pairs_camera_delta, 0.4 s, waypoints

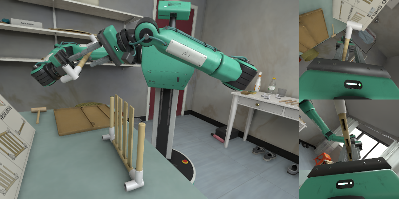R -241 -163 594, 92 -31 -24, -39 -70 -60, 15. L -200 -139 523, -92 31 25, -40 -68 -62, 36. Base. Camera 327, 7 -97 -25

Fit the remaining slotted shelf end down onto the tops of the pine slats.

R: position x=+0 y=+0 z=+0 rotation rx=+0.0 ry=+0.1 rz=+0.1 grip=-7 | L: position x=-38 y=+26 z=+10 rotation rx=-0.7 ry=+0.4 rz=+1.7 | base forward=+0 left=+0 turn_left=+0.0
